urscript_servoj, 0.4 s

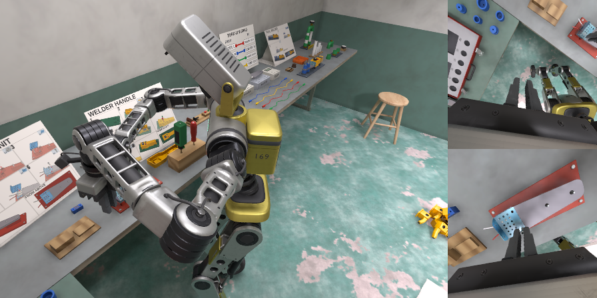R joints 81 9 -94 87 -99 84 129, 421 25 74, 0 0 -100, -77 -64 0, 8. L joints 146 72 -122 115 -66 104 25, 340 331 317, 0 0 -100, -28 -96 0, 13. Torso joints 434. Base. Camera 74 830 883, -2 -81 -59, -100 -2 6
servoj([1.4060, 0.1625, -1.6462, 1.5119, -1.7286, 1.4615, 2.2442]) # right
rq_move(237) # right
servoj([2.5458, 1.2579, -2.1220, 2.0103, -1.1580, 1.8080, 0.4332]) # left
rq_move(224) # left
set_torso([0.434])
set_base([0.000, 0.000, 0.0000])

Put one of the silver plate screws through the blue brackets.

servoj([1.3994, 0.1602, -1.6510, 1.5088, -1.7349, 1.4547, 2.2447]) # right
rq_move(243) # right
set_base([0.000, 0.000, 0.0004])
